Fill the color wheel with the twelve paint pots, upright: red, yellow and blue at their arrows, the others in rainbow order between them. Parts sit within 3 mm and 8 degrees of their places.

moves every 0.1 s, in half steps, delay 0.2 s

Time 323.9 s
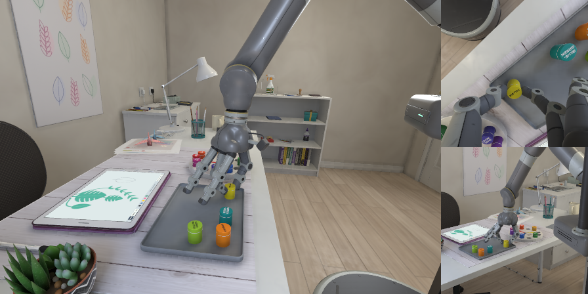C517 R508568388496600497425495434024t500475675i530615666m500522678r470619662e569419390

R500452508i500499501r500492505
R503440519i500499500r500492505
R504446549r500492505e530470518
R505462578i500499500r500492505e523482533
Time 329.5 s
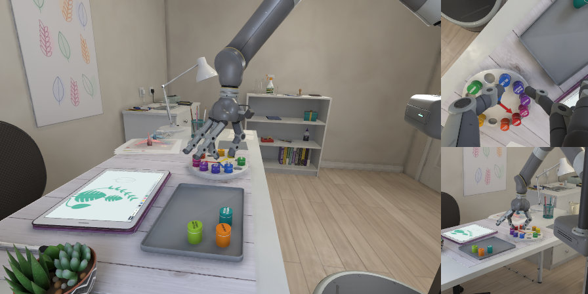C517 R503554418495600497421494439042t500466676i530624657m500531678r470623658e575416404

R479498391500506500500
R480500396500506500500
R480500394500504500500
R481500392500504500500
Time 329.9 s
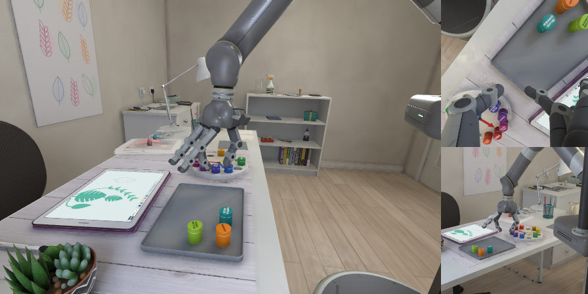C517 R498554394495600497418495443042t500466676i530624657m500531678r470623659e571416390

R480500394500506500500
R480502396498506499500
R480506402498504501500
R482512411499504502500
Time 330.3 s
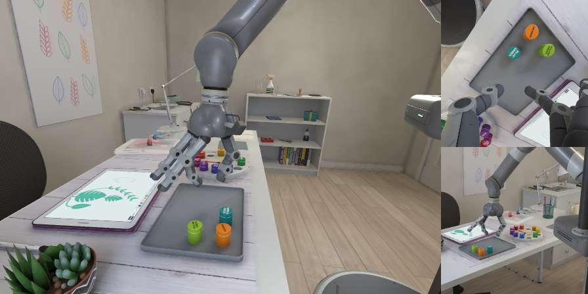C517 R494554370496600498415495447042t500466676i530624657m500531678r470623659e569418376

R488516429500504500500
R489516446
R493514465499502502500
R497510481
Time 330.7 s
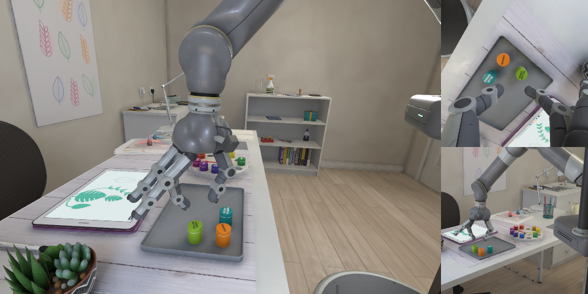C517 R489557350496600498413495450042t500466676i530624657m500531678r470623659e566423366

R500508492
R499504498
R500502500
hold
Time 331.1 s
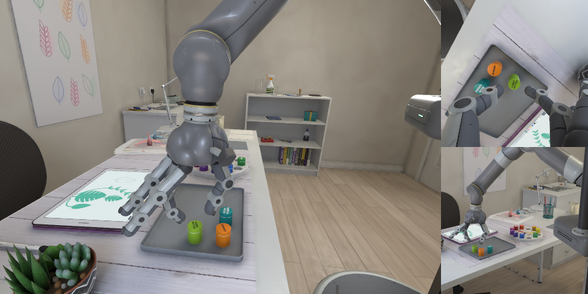C517 R488560345495600498413495451042t500466676i530624657m500531678r470623659e565426362

hold
hold
R500512500
R501524498
R502530499
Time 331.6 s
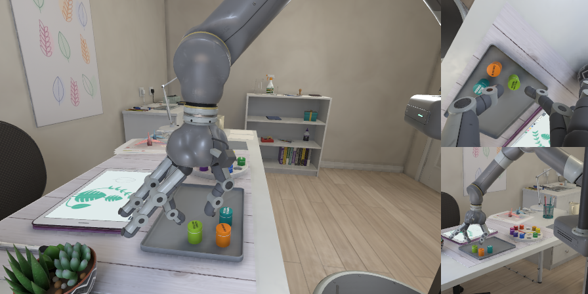C517 R488560345495600498413494451042t500466676i530624657m500531678r470623659e565426362

R502530499t500502500m500498500r500502498
R500522500t500503500i500499501m500495499r500501499
R500514500t500502500i500501500m500498500r500502498
Rt500504499i500499501m500494498r500502498
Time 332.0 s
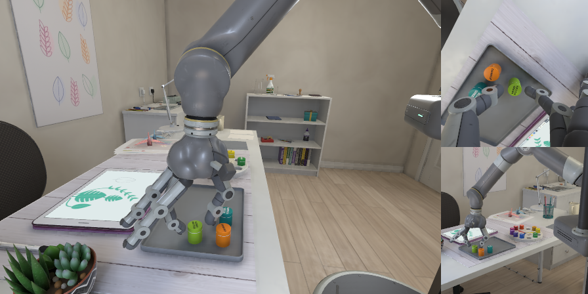C517 R489566345495600498413495451041t500466676i530624657m500531678r470623659e563430362

Rt500501500i500500499m500501500r500504496
Rt500503501m500497501r500503497
Rt500503500m500498501
Rt500504501
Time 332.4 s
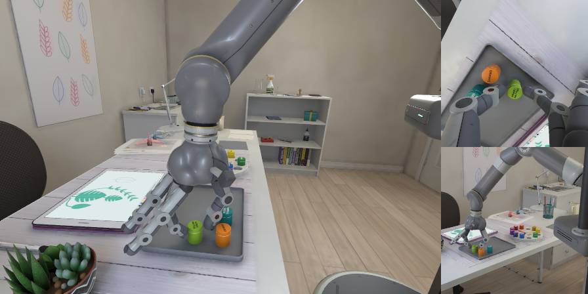C517 R489568345495600498413494451033t500470675i530622659m500526677r470621660e562431362

Rt500505500m500495500
Rt500501500m500499500
Rt500504499i500504496m500493498r500503497
Rt500508497i500501499m500486495r500499500
Rt500513495i500497503m500479492r500495504
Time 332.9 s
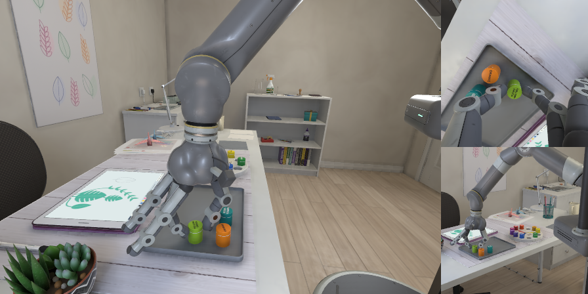C517 R489568345495600498413494451027t500473676i530619662m500524678r470621660e562431362

R500498500i500494504m500481493r500493505
R500486500t500513495i500494504r500495504
R499470502t500513496i500494504r500497502
R502452509500502500500i500492505m500481493r500499500
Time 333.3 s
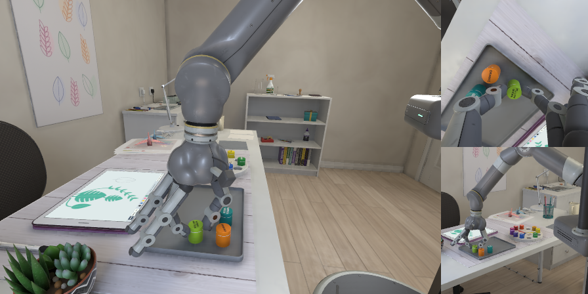C517 R489568345495600498413494451024t500475675i530615665m500522677r470613667e562431362

R507440520501504498500i500492505r500499501
R516446552501508498500i500492505r500496502
R522462582500510500500i500493504r500494503
R526480600498510499500r500496502
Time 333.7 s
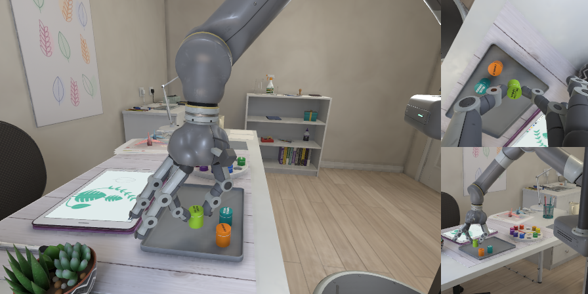C517 R489558347495600498412495452024t500475675i530606671m500522677r470609670e566424363

R528492600499510498500r500495503
R526498600501510498500i500498501r500494503e512482540
R528500600500510500500
R528500600500510500500
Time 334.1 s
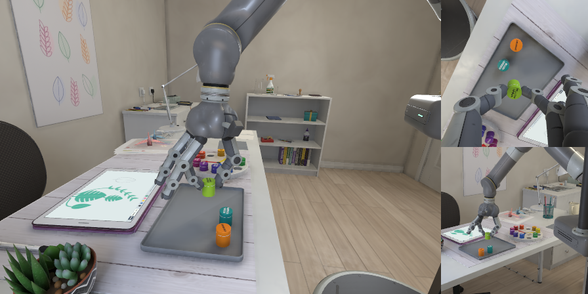C517 R495553367495600497409494459024t500475675i530600674m500522677r470603672e570416374

R527500602501510498500i500498500r500497501
R528500600502510499500
R528500600502510501500i500498501r500497501
R528500600500510500500i500497501
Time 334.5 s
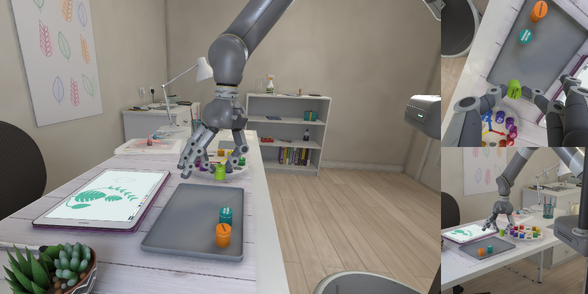C517 R501553389495600498406495466024t500475675i530598675m500522677r470597675e573413384

R527500602500510500500
R527500602501510498500
R528498600501510498500
R528500600500510500500
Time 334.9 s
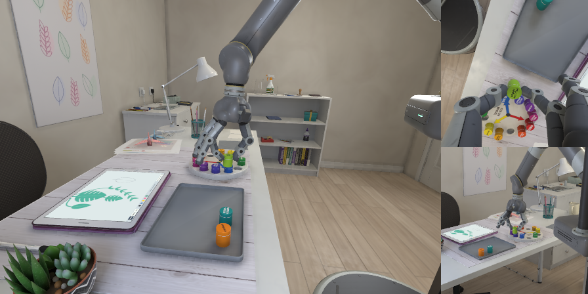C517 R507553412495600498404494474024t500475675i530595676m500522677r470594676e576412396

R528502600500510500500
R525504595502510501500
R524508585502508501500
R519512569500506500500
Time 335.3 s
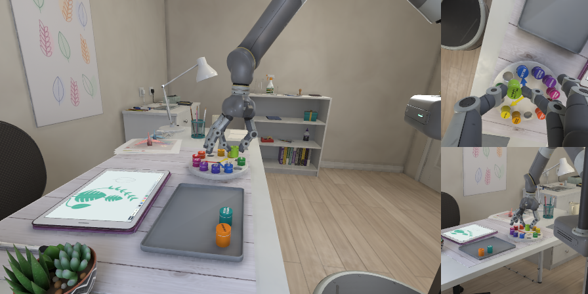C517 R514553434495600499402495481024t500475675i530594676m500522677r470594676e579412407

R515514553500506500500
R509510535
R506508518502502501500
R502506509
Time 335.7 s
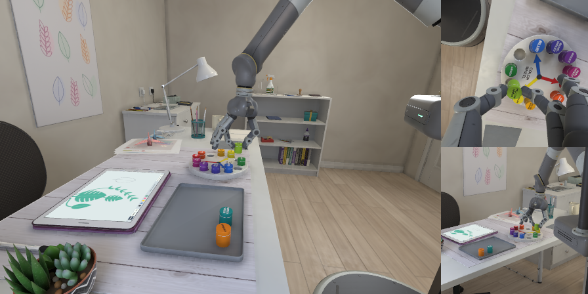C517 R518555450495600499401495486024t500475675i530594676m500522677r470594676e580415415

R499506502
R500502500
hold
hold
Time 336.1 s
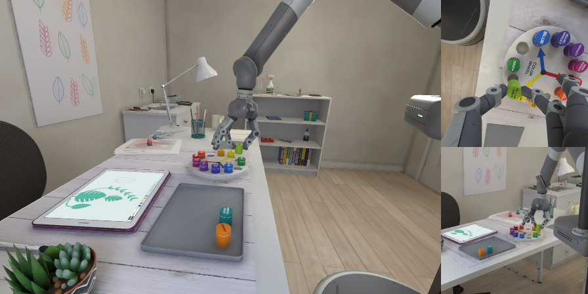C517 R519557453495600500401495487024t500475675i530594676m500522677r470594676e580416417

hold
R501518498e489510501
R501536498e482522506
R500540500e483524508
R502530501e488520507
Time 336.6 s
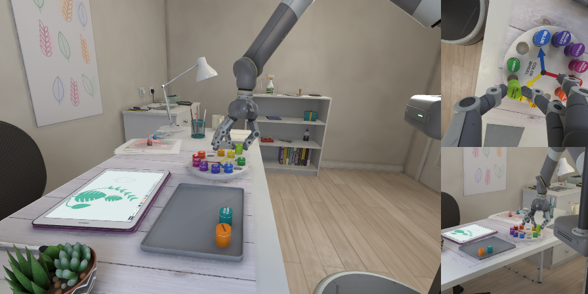C517 R519558453495600500401495487024t500475675i530594676m500522677r470594676e579417417

R502520501e492514506
R500516500e495510505
Re497506503
R500502500
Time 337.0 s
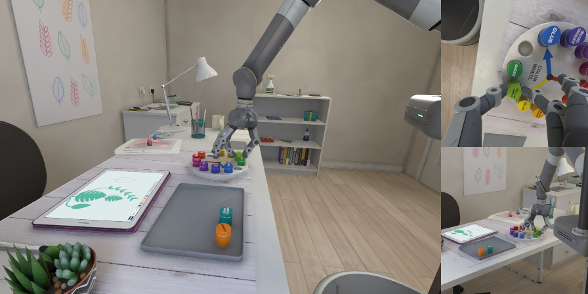C517 R519566453495600500401495487024t500475675i530594676m500522677r470594676e576421418

hold
hold
R500500500498500499500t500506498m500490497
Rt500501500m500499500
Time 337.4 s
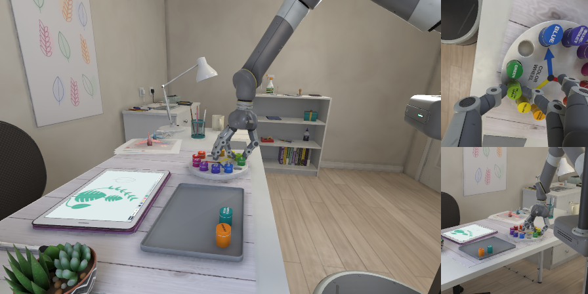C517 R519567453495600500401495487024t500475675i530594676m500522677r470594676e576422419

Rt500498500m500501500
Rt500497500m500502500
Rt500497500m500502500
hold
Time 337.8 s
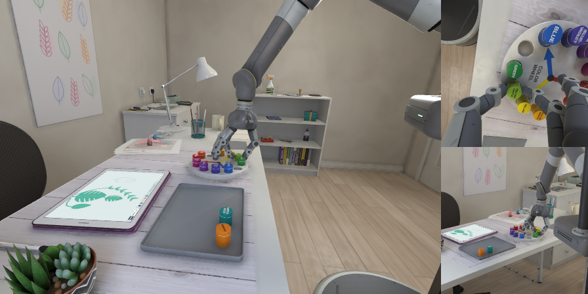C517 R519567453495600499401495487027t500473676i530594676m500524678r470594676e576422419

Ri500504498m500502500r500504498
Ri500515492m500502500r500516492
R500492500t500496500i500517491m500506500r500520489
R500478500t500495500i500521487r500519488
R500462492500502500500t500496500i500517488r500514490
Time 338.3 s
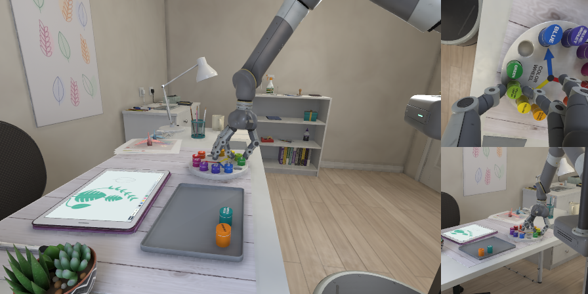C517 R519567453495600499401495487032t500471676i530598674m500526678r470599674e576422419

R496448476500506500500r500511491
R493452449500510500500i500508494
R489468416500514500500r500503497
R483484397500518500500
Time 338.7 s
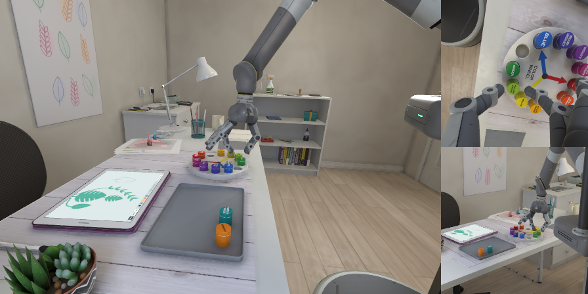C517 R519559450495600499401495490041t500467676i530620660m500531678r470621660e579417416

R482492392501518498500r500503497
R484498393501518498500
R483500390500518500500
R484500393500516500500r500503497e490496425
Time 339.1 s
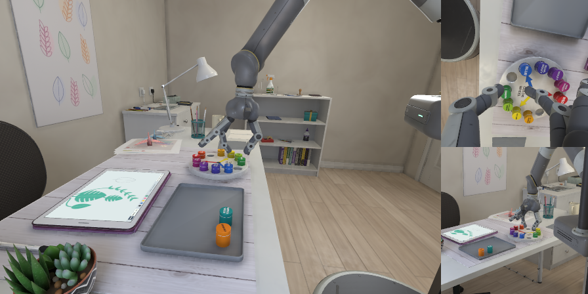C517 R515554429495600500400495502041t500467676i530625657m500531678r470620661e578411402

R484500393500516500500r500503497
R482500392500518500500r500503497
R485500391498518499500r500503497
R484500393500516500500
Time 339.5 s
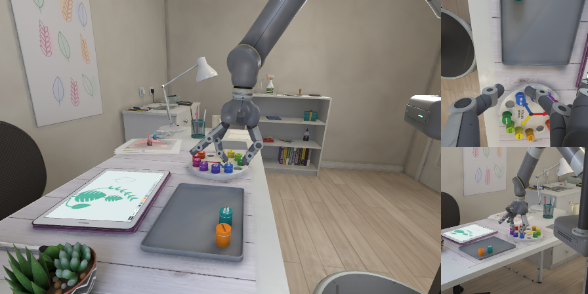C517 R512554405495600501401495516041t500467676i530625657m500531678r470618663e576410385

R484500393500516500500r500505496
R484504395500518500500
R486508403500516500500
R488512418500514500500r500505496
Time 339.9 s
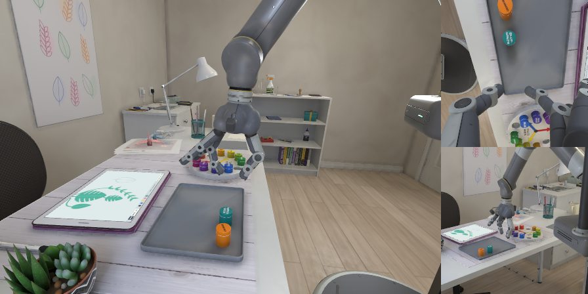C517 R508554381495600502405495529041t500467676i530625657m500531678r470616665e576411370

R490518433498510499500r500505496
R493518455498506501500
R496514474499504502500
R498508485r500502498
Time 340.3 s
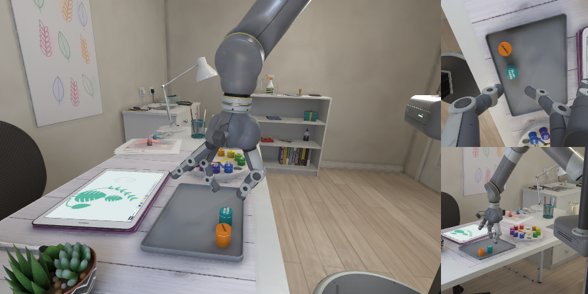C517 R505557362496600502408495540041t500467676i530625657m500531678r470622659e575415358

R499504496
R500504500
hold
R500500500
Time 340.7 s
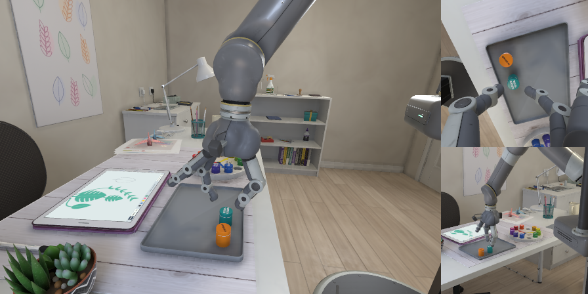C517 R504559358495600502409495542041t500467676i530625657m500531678r470623659e574417355

hold
hold
R500512500
R501524498
R501532498
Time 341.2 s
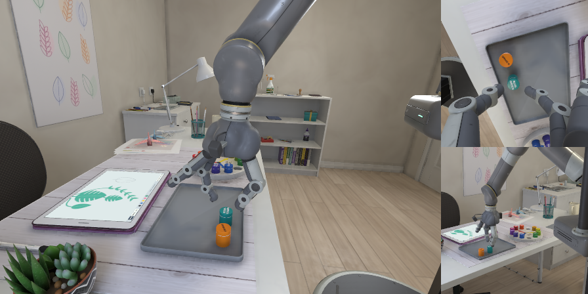C517 R504560358495600502409495541041t500467676i530625657m500531678r470623659e574417355

R500530500r500502498
R502522501t500504499i500499501m500494499r500501499
R502512501t500502500i500500499m500498500r500502498
R502506501t500505499i500499501m500493498r500501499
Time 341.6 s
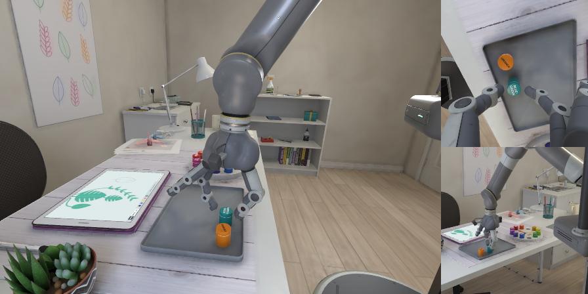C517 R504566358495600502409495541041t500467676i530625657m500531678r470623659e571421355

Rt500499500i500501499m500501500r500503497
Rt500500501i500504496m500501501r500504496
Rt500503501i500503497m500499502r500503497
Ri500502498m500497501r500503497
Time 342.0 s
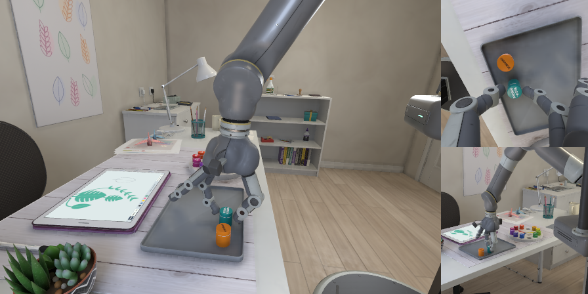C517 R504568358495600502409495541035t500469675i530623659m500528677r470622660e570422355

Rt500505500m500495500
Rt500502500m500498500
Rt500504499i500502498m500493498r500503497
Rt500509497i500498501m500486495r500499500
Rt500514495i500495504m500479492r500496503
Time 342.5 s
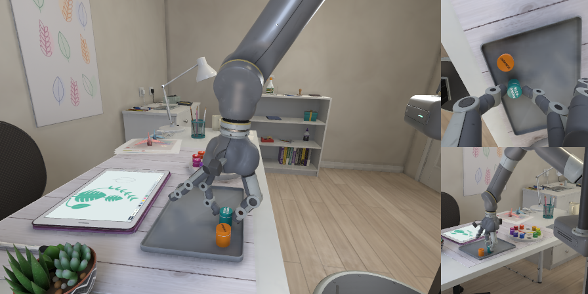C517 R504568358495600502409495541029t500473676i530622659m500525678r470621661e570422355

Ri500493506r500494505
R500496500i500494504r500495504
R500486500t500513496i500495503r500496503
R499472502i500496503
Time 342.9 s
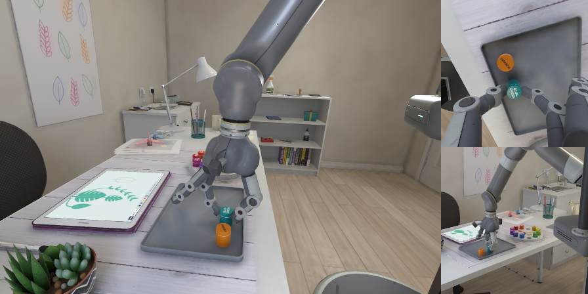C517 R504568358495600502409495541024t500475675i530614666m500522677r470613666e570422355

R500452508i500492505r500497502
R503440519
R508446550501500498500i500497502
R512462580i500498501r500499500
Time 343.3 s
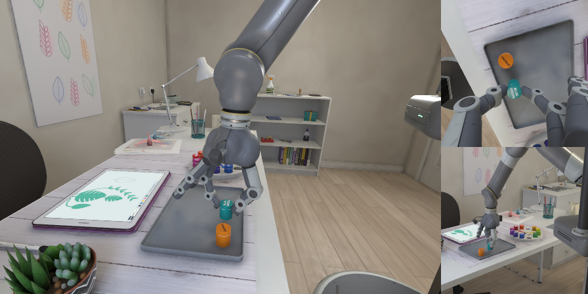C517 R504562359495600502409494541024t500475675i530609670m500522677r470609669e573418356

R516480597
R518492600i500499500r500498501
R516496599i500498501r500494503e498490547
R516500599e498494547
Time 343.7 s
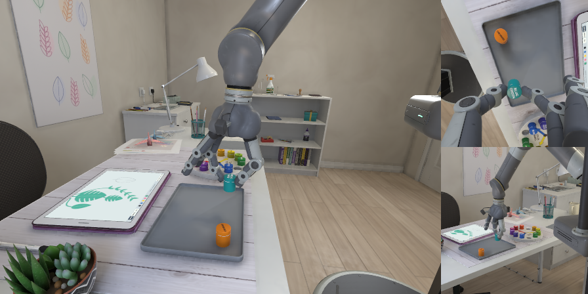C517 R507553374495600502409495541024t500475675i530603673m500522677r470607671e577411364

R515500601i500496502r500494503e499496553
R517500602i500497501r500495503e501498554
R518500600r500495502
R516502597i500497501
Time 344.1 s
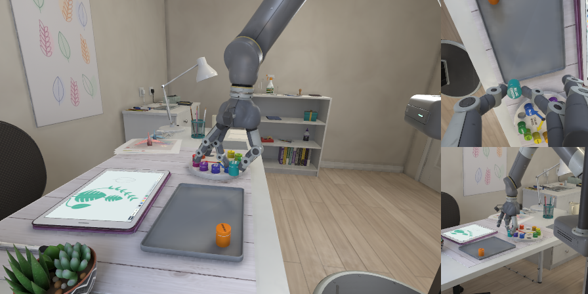C517 R511553396495600502409495541024t500475675i530601674m500522677r470601673e576409376

R515504593i500496501
R513508586i500496502r500498501
R511510569
R509512552
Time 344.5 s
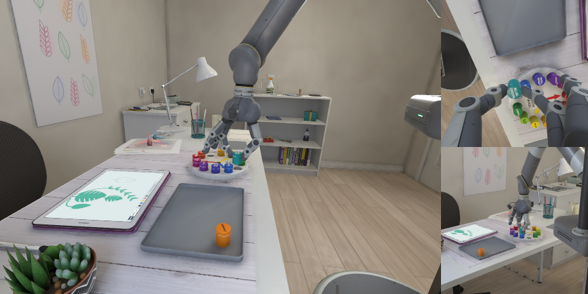C517 R515553418496600502409495541024t500475675i530597675m500522677r470596675e577410389

R506512534
R503510521
R500506508
R499504502
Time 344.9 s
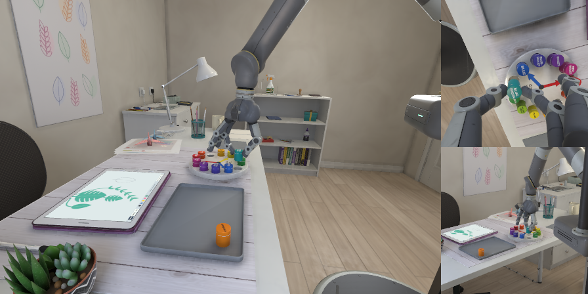C517 R517556431496600502409495541024t500475675i530595677m500522677r470595676e576412396

hold
hold
hold
R501520498
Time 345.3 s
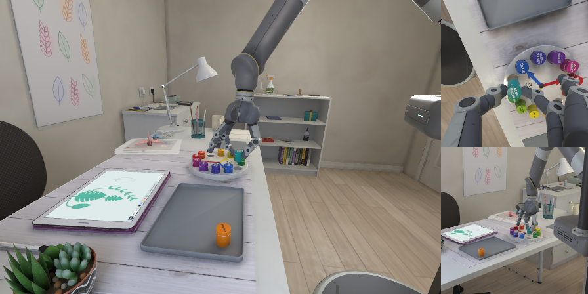C517 R517557432496600502409495541024t500475675i530595677m500522677r470595676e575413397

R501538498
R498540499
R500530500
R502522501
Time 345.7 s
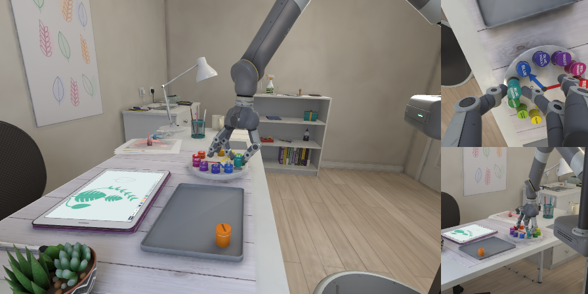C517 R517562432496600502409495541024t500475675i530595677m500522677r470595676e573416398

R502516501
R500508500
hold
hold
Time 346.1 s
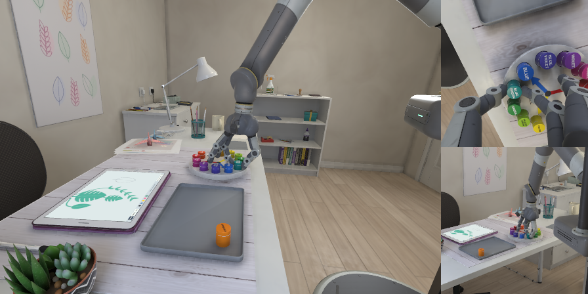C517 R517567432496600502409495541024t500475675i530595677m500522677r470595676e571419399

Rt500510497m500486495
Rt500503499m500495499
Rt500499500m500501500
Rt500498500m500502500
Rt500497500m500503500
hold
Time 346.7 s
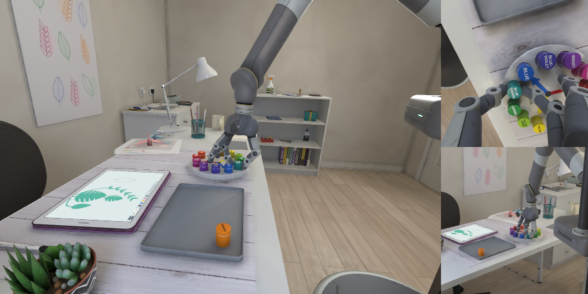C517 R517567432496600502409495541027t500474675i530595677m500524678r470595676e571419399

Rt500498500
Ri500512493m500501500r500512494
R500498500t500496500i500517491m500504500r500517491
R500486500t500495500i500520487m500505500r500521487
R501472498i500516489r500518487
R500456485i500514490r500513490
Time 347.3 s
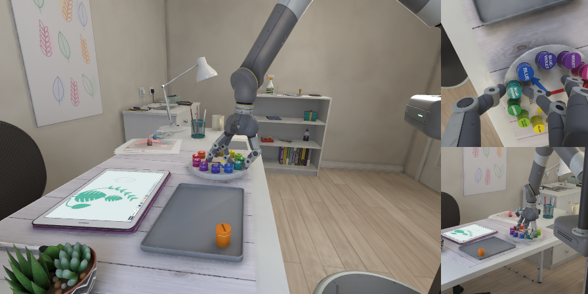C517 R517567432496600502409495541033t500470676i530603672m500527678r470604672e571419399

R496448468r500509493
R489456439i500506495m500501500
R486474412500500500500r500502498
R485488399
